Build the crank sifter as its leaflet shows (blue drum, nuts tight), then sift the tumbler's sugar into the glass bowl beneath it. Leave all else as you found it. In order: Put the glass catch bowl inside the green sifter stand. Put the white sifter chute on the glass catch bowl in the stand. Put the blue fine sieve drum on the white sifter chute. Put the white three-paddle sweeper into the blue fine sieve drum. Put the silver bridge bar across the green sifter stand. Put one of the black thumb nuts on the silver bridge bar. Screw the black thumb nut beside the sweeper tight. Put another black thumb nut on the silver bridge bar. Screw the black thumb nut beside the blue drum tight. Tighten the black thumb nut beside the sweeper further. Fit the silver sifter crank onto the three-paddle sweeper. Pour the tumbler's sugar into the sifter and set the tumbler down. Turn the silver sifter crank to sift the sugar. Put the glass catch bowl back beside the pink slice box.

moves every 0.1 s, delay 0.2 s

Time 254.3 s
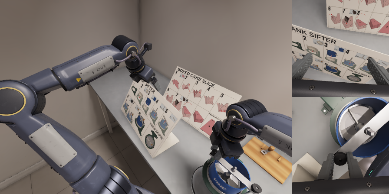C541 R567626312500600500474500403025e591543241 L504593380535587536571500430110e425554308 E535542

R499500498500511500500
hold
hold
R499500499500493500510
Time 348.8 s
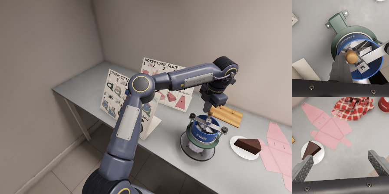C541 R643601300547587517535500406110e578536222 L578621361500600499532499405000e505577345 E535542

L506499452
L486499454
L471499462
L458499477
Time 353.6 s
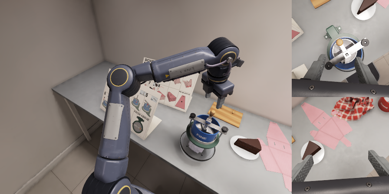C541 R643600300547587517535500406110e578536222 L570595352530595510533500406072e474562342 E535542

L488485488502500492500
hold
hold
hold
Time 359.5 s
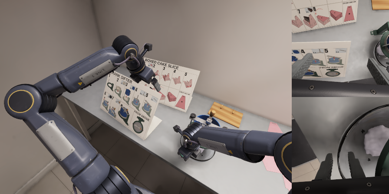C541 R553668328511599510575485564030e570553274 L505594380535587535571500429110e420566320 E535542

hold
hold
hold
hold
hold
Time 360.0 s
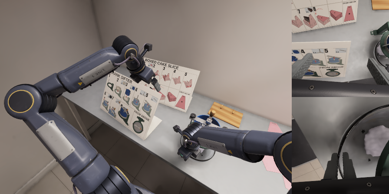C541 R553668328511599510575485564006e570553274 L505594380535587535571500429110e420566320 E535542

hold
R500498499
R500495499
R501492498
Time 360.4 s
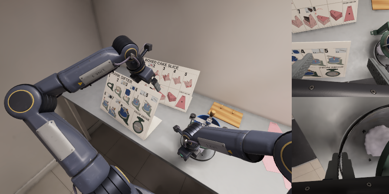C541 R553668328511599510575485564006e571553274 L505594380535587535571500429110e420566320 E535542

R505492493
R508495487501501499500
R513495482502502499500
R519496480502502498500
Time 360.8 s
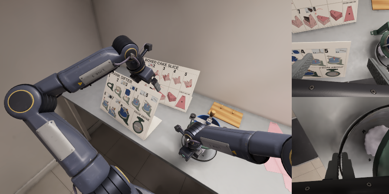C541 R554666326510599509576487564006e573552271 L505594379535587535571500429110e420566320 E535542

R525497479501503498500
R531498477501504498500e510492482
R535497476501504498500e512492480
R535497476501503498500e513493480
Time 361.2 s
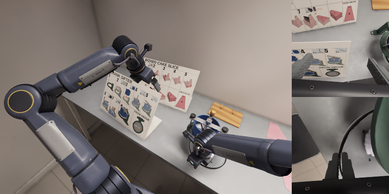C541 R565665317511599509578486561006e578548264 L505594379535587535571500429110e420566320 E535542

R535497477501503499500e513494480
R535497477501504499500e512495479
R537497476501504498500e513496479
R536497477501503498500e512497480
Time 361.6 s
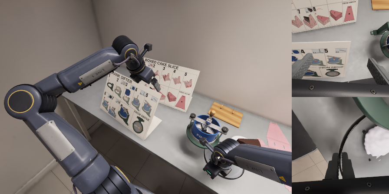C541 R580665307511599509581486556006e585545255 L505594380535587535571500429110e420566320 E535542

R535497478501504499500e510499481
R536497478501504498500e510499481
R537497477501504498500e510500480
R536497478501503498500e509500482
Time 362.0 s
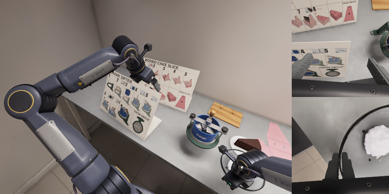C541 R596665298512599508584485552006e591544246 L505594380535587535571500429110e420566320 E535542

R537498478501504498500e508501483
R536497479501504498500e508501484
R537497478500504499500e508502484
R538497478500503499500e508502485
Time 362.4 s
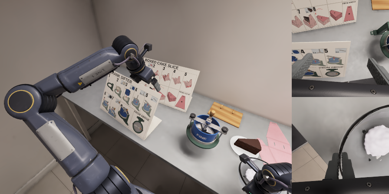C541 R611665289513599508587485547006e595545238 L505594380535587535571500429110e420566320 E535542

R536497479501503498500e506503487
R534496480501504497500e505502487
R529497483501503498500e506503491
R521497488501502498500e504503495
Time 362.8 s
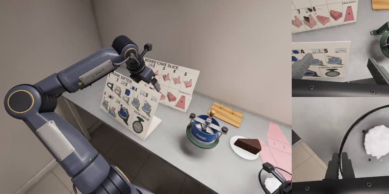C541 R627665280513599506589485543006e599546231 L505594380535587535571500429110e420566320 E535542

R515497491e502503497
R512497493501501498500e501502497
R510497494e501502499
R508497495501501498500
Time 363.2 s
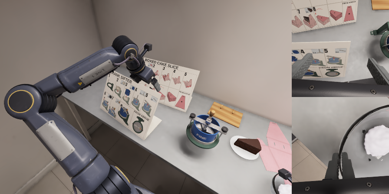C541 R634665276513599506590485541006e601546229 L505594380535587535571500429110e420566320 E535542

R505497496
hold
hold
hold
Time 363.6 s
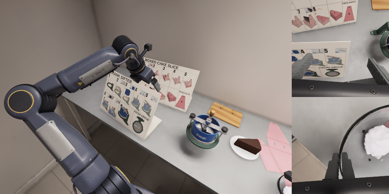C541 R637665274514599506590485540006e601547228 L505594380535587535571500429110e420566320 E535542

L499499499
hold
R499498500
hold
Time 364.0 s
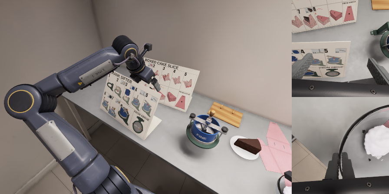C541 R637665274514599506590485540006e601547228 L504594380535587535571500429110e420566320 E535542

hold
hold
R500498500
R499501500
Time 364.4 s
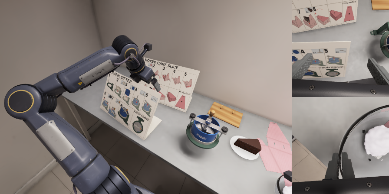C541 R636665275514599506590485540006e601547228 L504594380535587535571500429110e420566320 E535542

R499503500
R499503500
R500503500
R500503499
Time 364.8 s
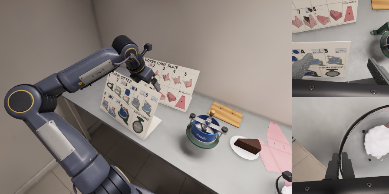C541 R636667275514599506590485540006e602547230 L504594380535587535571500429110e420566320 E535542

R500503499
R499498499
hold
hold
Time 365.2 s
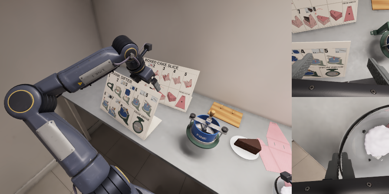C541 R636668275514599506590484540006e602548231 L505594380535587535571500429110e420566320 E535542

hold
hold
hold
R501499500500500500514
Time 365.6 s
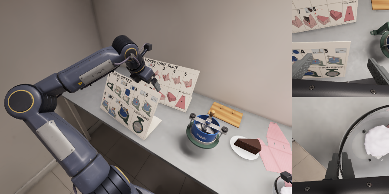C541 R636668275514599506590485540006e602548230 L505594380535587535571500429110e420566320 E535542

hold
R500500499500500500500
hold
hold
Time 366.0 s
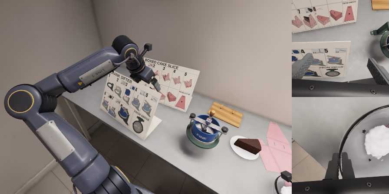C541 R636668275513599506590485540017e603548230 L505594380535587535571500429110e420566320 E535542

hold
R499497499
R497480498
R494461497501501500504
R493457496502504500500
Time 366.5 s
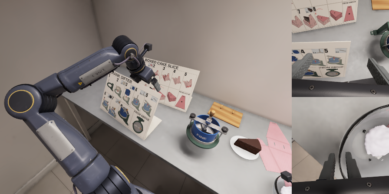C541 R636666275513599506590485540020e601546228 L505594380535587535571500429110e420566320 E535542

R495464497503508500512
R497471498505512500500
R498477499507515501507
R499479498507516501500
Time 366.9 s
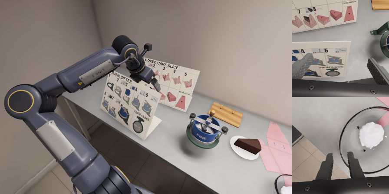C541 R634649274515599509593483532032e592541218 L505594380535587535571500429110e420566321 E535542

R500479498507516500508
R500479498507517500500
R500479498507517500508
R500479497508516500500
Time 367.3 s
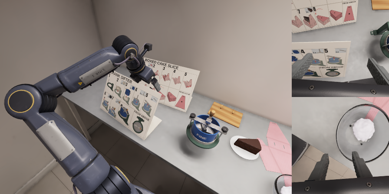C541 R634640274517597515598482507047e586539211 L505594380535587535571500429110e420566321 E535542

R500478497508516500507
R501479497507516500500
R501479498507517500507
R501479497507517500500
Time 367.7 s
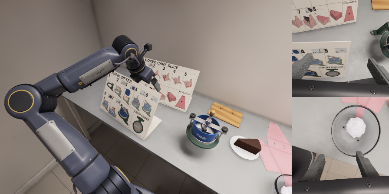C541 R634631273521595522597483480062e579538205 L505594380535587535571500429110e420566321 E535542

R501479496507516500500
R502479496507516499500
R502478497507516499500
R502478497507516500500
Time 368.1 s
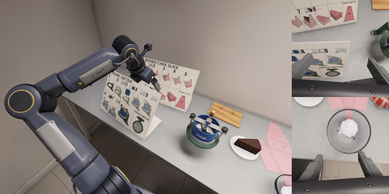C541 R634622272527593526588487455069e574537199 L505594380535587535571500429110e420566321 E535542

R502478496508516500500
R502479496508516500500
R502480496507516500500
R503479496507516500500
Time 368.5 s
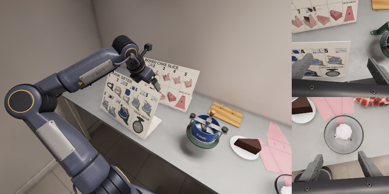C541 R635613271534590528574493434069e569538194 L505594380535587535571500429110e420566321 E535542

R503480496507516500500
R502486497504510500500
R500495498502504500500
hold
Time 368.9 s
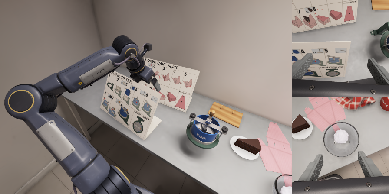C541 R637604270541587529557500418069e566538192 L505594380535587535571500429110e420566321 E535542

hold
hold
hold
hold
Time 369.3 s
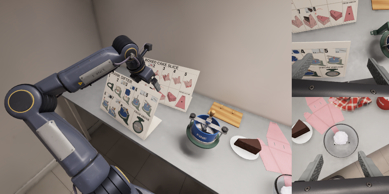C541 R637604270541586529556501417069e566538192 L505594380535587535571500429110e420566321 E535542

hold
hold
hold
hold
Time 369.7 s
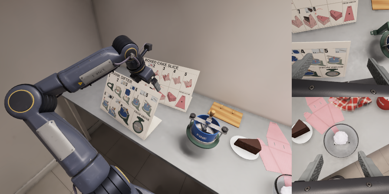C541 R637604270541586529556501417069e566538192 L505594380535587535571500429110e420566321 E535542

hold
hold
hold
hold
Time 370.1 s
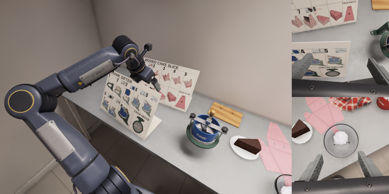C541 R637604270541586529556501417069e566538192 L505594380535587535571500429110e420566321 E535542

done
